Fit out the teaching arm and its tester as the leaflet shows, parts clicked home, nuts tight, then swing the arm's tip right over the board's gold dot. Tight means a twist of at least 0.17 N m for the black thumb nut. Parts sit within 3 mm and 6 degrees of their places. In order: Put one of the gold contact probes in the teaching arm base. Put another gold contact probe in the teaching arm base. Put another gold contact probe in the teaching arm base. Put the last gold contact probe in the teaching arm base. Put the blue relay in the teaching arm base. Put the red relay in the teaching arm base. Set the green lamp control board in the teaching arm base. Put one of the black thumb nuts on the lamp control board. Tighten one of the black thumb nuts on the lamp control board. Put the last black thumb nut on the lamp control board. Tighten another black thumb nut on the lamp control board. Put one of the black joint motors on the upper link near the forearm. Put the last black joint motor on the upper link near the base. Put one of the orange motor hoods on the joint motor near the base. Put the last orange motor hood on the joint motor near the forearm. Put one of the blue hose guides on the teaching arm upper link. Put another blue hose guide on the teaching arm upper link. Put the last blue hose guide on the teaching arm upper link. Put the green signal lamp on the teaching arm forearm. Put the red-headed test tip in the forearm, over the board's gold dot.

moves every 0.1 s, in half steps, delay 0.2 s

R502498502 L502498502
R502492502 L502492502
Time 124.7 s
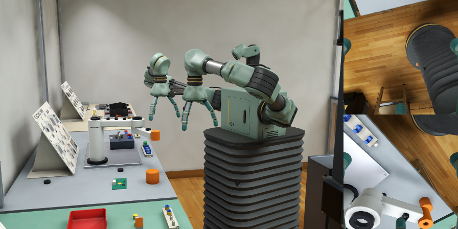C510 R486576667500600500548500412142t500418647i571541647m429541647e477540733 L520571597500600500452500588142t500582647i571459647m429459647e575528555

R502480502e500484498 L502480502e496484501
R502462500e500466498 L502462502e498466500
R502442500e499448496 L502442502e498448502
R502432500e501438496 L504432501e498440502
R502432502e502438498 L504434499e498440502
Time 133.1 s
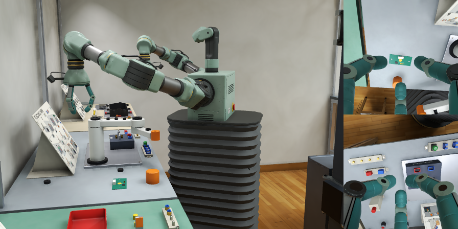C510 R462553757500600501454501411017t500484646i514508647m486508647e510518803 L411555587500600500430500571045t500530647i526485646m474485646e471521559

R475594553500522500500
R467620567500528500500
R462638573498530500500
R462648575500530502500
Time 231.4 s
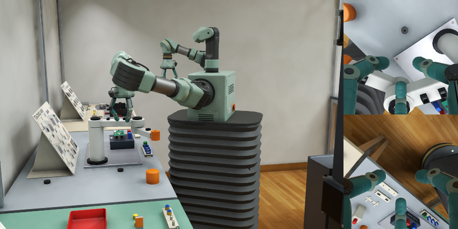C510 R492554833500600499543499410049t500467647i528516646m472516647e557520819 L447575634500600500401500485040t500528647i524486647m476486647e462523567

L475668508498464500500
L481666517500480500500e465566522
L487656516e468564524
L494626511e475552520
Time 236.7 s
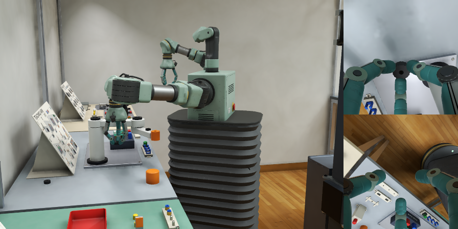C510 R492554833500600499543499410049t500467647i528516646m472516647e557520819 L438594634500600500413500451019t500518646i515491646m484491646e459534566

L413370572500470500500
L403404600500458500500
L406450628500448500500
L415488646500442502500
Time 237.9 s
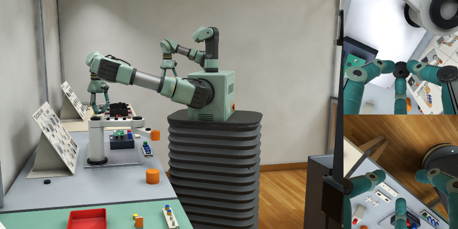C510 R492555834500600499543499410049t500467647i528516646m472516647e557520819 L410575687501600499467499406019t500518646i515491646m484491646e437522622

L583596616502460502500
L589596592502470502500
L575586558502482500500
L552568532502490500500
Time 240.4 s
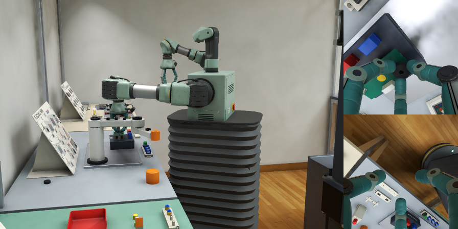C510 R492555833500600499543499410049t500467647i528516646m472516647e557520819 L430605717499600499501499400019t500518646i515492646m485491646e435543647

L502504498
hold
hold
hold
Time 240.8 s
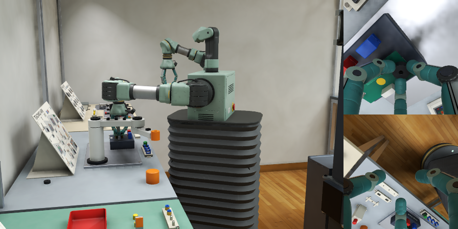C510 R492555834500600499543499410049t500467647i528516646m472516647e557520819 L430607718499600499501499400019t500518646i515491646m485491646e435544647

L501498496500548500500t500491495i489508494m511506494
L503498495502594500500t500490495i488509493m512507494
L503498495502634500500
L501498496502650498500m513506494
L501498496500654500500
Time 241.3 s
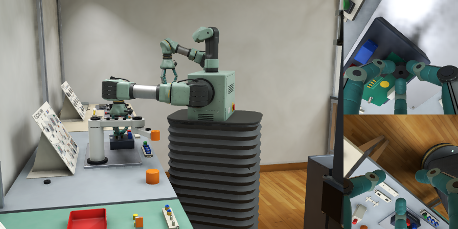C510 R492555834500600499543499410049t500467647i528516646m472516647e557520819 L430607717499600500474500403019t500518646i514491646m485491646e435543647

L502498498500656500500
L502498498500658500500
L502498498500658500500
L502498498500658500500
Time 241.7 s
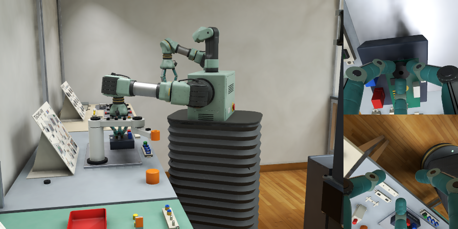C510 R492555833500600499543499410049t500467647i528516646m472516647e557520819 L430607717500600500411500454019t500518646i514491646m485491646e435539647

L504498497500658500500
L504498497500658500500
L504496497500658500500
L502496498500658500500
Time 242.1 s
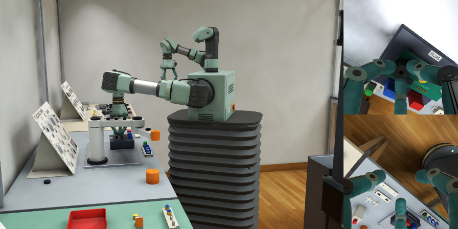C510 R492555833500600499543499410049t500467647i528516646m472516647e557520819 L430607717500600500407500536019t500518646i514491646m485491646e436535648

L502498498500658500500
L504498497500658500500
L504498497500658500500
L504496497500658500500
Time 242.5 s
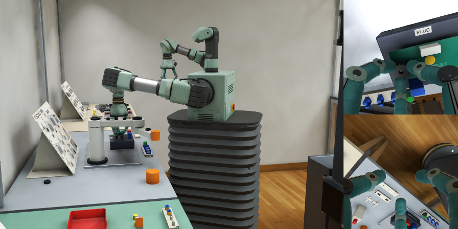C510 R492555833500600499543499410049t500467647i528516646m472516647e557520819 L430607717500600500466500594019t500518646i515492646m485491646e436532649

L504496497500658500500
L504496497500658498500
L504498497500658498500
L504498497500658498500
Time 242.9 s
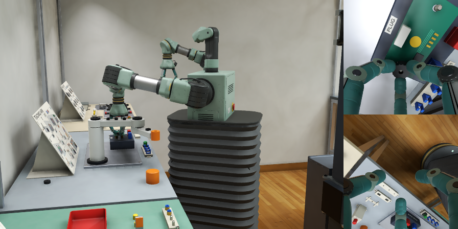C510 R492555834500600499543499410049t500467647i528516646m472516647e557520819 L429607717500600500548500588019t500518646i515492646m486491646e437530649

L504496497500658500500
L504496497500658500500
L504496497500658500500
L504496497500658500500
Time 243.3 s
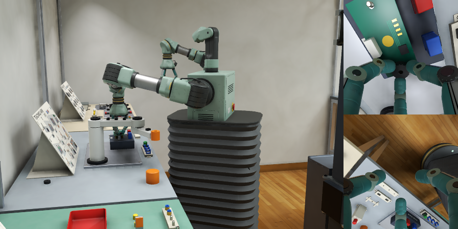C510 R492555834500600499543499410049t500467647i528516646m472516647e557520819 L429607717500600499598500522019t500518646i515491646m486491646e438528650

L503496495500650500500t500493497i490507495m509505495
L503496495500608500500t500498499i497502499m503502499
L503494495500558498500t500501500i501500500m499500500
L503494495500502500500t500502500i502500500m499499500
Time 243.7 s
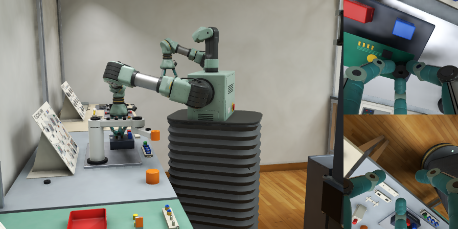C510 R492555834500600499543499410049t500467647i528516646m472516647e557520819 L430607717499600500582500443019t500518646i515491646m485490646e438526650

L502494498500460500500t500504500i503500500m498498500
L502496498500418500500t500505500i504499499m497498499
L502496498500384500500i504498500m496498500
L502498498500362500500t500503500m496499500
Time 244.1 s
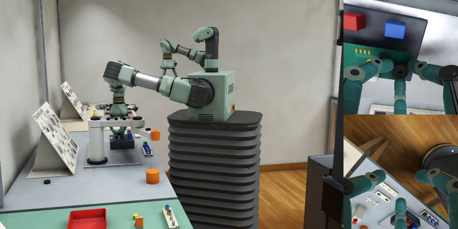C510 R492555833500600499543499410049t500467647i528516646m472516647e557520819 L430607717500600500580500440025t500521646i518490646m482488647e438526650

L500498498500350500500
L500498498500348500500t500501501i501499500
L502498498500346502500t500501501i501499500
L502498498500346502500
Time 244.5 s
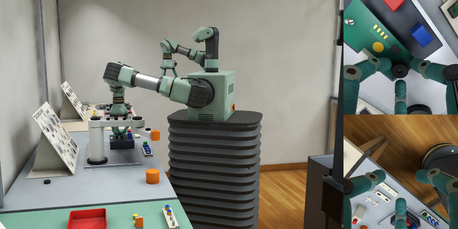C510 R492555833500600499543499410049t500467647i528516646m472516647e557520819 L430607717500600499600500508033t500524646i521488646m478487647e438527650

L501498496500346502500e495520495
L501498496500346500500
L501498496502346500500
L502498498500346500500
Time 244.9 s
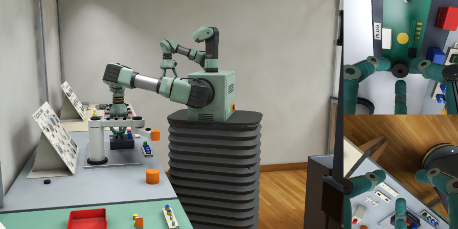C510 R492555833500600499543499410049t500467647i528516646m472516647e557520819 L430607717500600499561500579034t500525647i522487646m478487647e438528650

L502498498500346502500
L502496498500346502500
L502496498500346502500
L504498497500346500500
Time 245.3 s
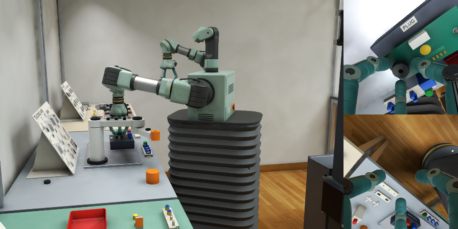C510 R492555833500600499543499410049t500467647i528516646m472516647e557520819 L430607717500600500483500599034t500525647i522487646m478487647e437531649

L502498498500346500500
L501498496500344500500
L502496498500344500500
L502498498500346500500
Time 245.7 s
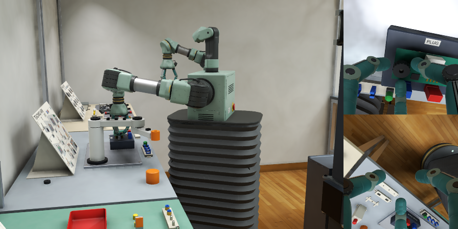C510 R492555833500600499543499410049t500467647i528516646m472516647e557520819 L430607717500600500416500554034t500525647i522487646m478487647e436533648

L504498497500346500500
L502498498500346502500
L502498498500346502500t500499500m501501500
L502500498500346500500t500495498i495503498m505503498
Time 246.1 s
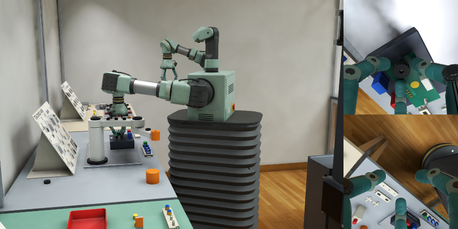C510 R492555833500600499543499410049t500467647i528516646m472516647e557520819 L430607717500600500403500474034t500525647i522487646m478487647e436536648

L502500498500354500500t500496500i498502500m503502500
L501500496500392500500t500496500i497502500m504502500
L502500498500436500500t500497501i498501501
Lt500496500i497502500m504502500
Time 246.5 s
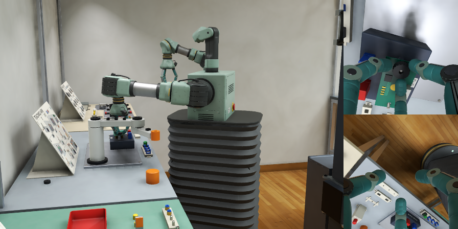C510 R492555833500600499543499410049t500467647i528516646m472516647e557520819 L430607717500600500452500412027t500521646i519489646m481489646e435540647

L502498498t500495500i496502500m504502500
Lt500499500i496502500m499500500
hold
Lt500496498i498501498m504503498
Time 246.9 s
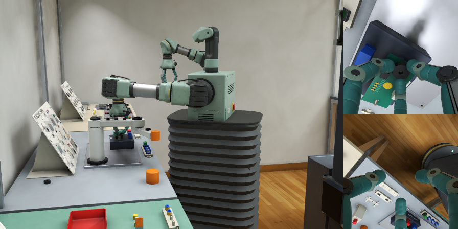C510 R492555833500600499543499410049t500467647i528516646m472516647e557520819 L430607717500600500470500405021t500518647i516491646m484490647e435541647

Lt500492497i493504497m510506496
L502498498500508500500t500490496i492505495m511507495
L502498498500546500500
L504498497502592500500i492505496
L502498498502630500500
L502496498502648500500
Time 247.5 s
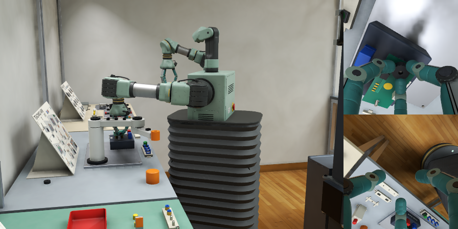C510 R492555833500600499543499410049t500467647i528516646m472516647e557520819 L430607717500600500465500407019t500517647i515491646m484491646e435541647

L502496498500654500500t500491496i491507496m511506495
L504498497500656500500t500489495i490507494m513507494
L504498497500656500500i489508493m514507493
L504498497500656500500
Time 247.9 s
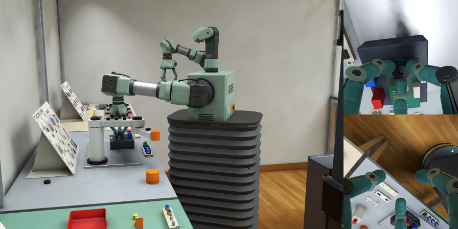C510 R492555833500600499543499410049t500467647i528516646m472516647e557520819 L430607717500600500411500454019t500517647i515491646m484491646e435538647

L504496497500656500500i489508494
L504496497500656500500i489507494
L504496497500658500500
L504496497500658500500
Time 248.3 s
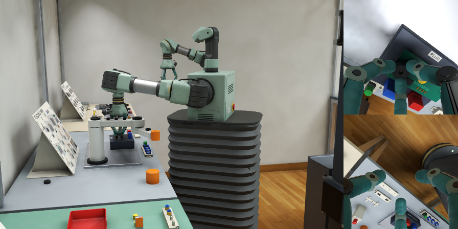C510 R492555833500600499543499410049t500467647i528516646m472516647e557520819 L429607717500600500406500535019t500517647i515492646m485491646e436534648

L504496497500658500500
L504496497500656500500t500488495m512508494
L504496497500656498500
L504496497500656498500
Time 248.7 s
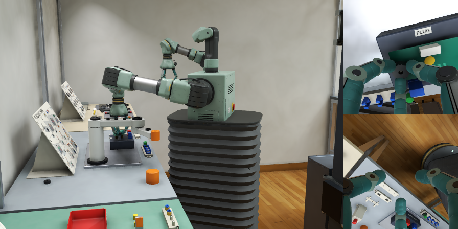C510 R492555834500600499543499410049t500467647i528516646m472516647e557520819 L430607717500600500465500593019t500517647i516492646m485491646e437531649

L503496495500656498500
L503496495500656500500
L503496495500656500500
L503496495500658500500
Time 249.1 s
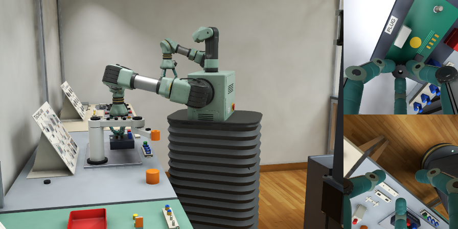C510 R492555834500600499543499410049t500467647i528516646m472516647e557520819 L430607718500600499546500589019t500517647i516492646m485491646e437529650

L503496495500658500500
L501496496500648500500t500492496i491506495m509507495
L501496496500608500500t500497499i497502499m503503499
L501494496500558500500t500501500i501500500m499500500
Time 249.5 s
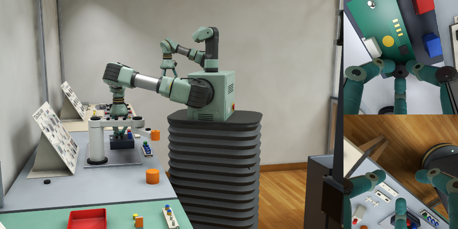C510 R492555834500600499543499410049t500467647i528516646m472516647e557520819 L430607717500600499597500524019t500517647i516491646m485490646e438527650

L502494498500502500500t500502500i502499500m498499500
L502494498500460500500t500503500i503499500m498499500
L502496498500414500500t500504500i503499500m497498500
L502496498500378500500t500506500i504497500m495498500
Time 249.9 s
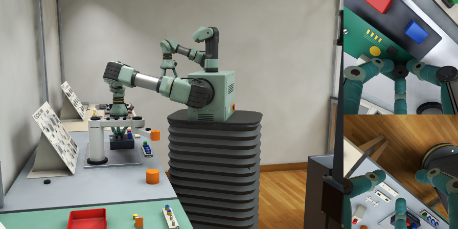C510 R492555833500600499543499410049t500467647i528516646m472516647e557520819 L430607717500600499598500481023t500518647i517490647m483490647e438526650

L502498498500354500500i503498500
L502498498502342500500
L502498498502338502500e494524499
L501498496500336502500
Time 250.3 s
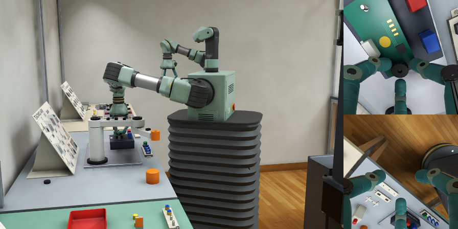C510 R492555833500600499543499410049t500467647i528516646m472516647e557520819 L430607717500600499594500535032t500524647i521488646m479488647e438527650

L501498496500336500500
L501498496500336500500
L502498498500336500500
L502496498500334500500
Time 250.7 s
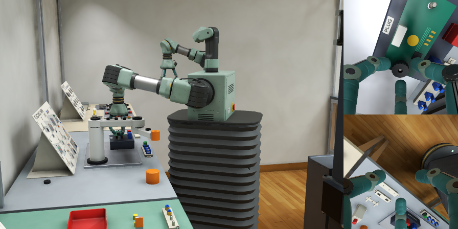C510 R492555833500600499543499410049t500467647i528516646m472516647e557520819 L430607717500600500533500594034t500525647i522488646m478487647e437530649

L502496498500334500500
L502496498500334500500
L502498498500336502500
L502498498500336502500
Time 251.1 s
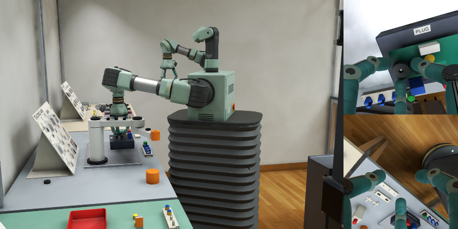C510 R492555833500600499543499410049t500467647i528516646m472516647e557520819 L430607717501600500448500585034t500525647i522488646m478487647e436532648

L502498498500336502500
L504498497500336500500
L502498498500336500500
L501498496500336500500t500499500i499500500m501501500
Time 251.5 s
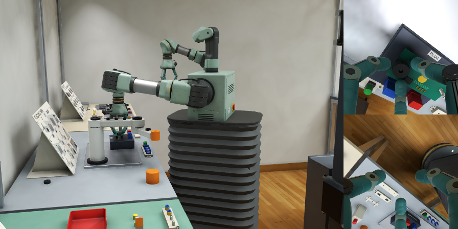C510 R492555833500600499543499410049t500467647i528516646m472516647e557520819 L430607717500600500401500513034t500525647i522488646m478487647e436535648

L502498498500336500500
L502500498500344500500t500495500i497502500m504502500
L502500498500384500500t500494500i496502500m505503500
Lt500494500i496502500m505503500
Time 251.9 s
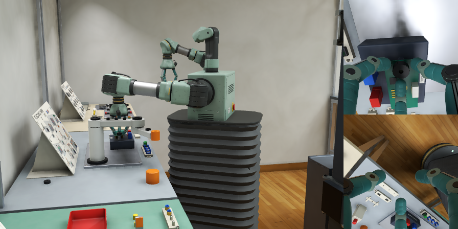C510 R492555833500600499543499410049t500467647i528516646m472516647e557520819 L430607717500600500427500432033t500524647i521488646m479488647e435539647

Lt500494500i496502500m505503500
Lt500499499i496502500m501501499
Lt500500499i496503500
Lt500496498i498502499m504503498
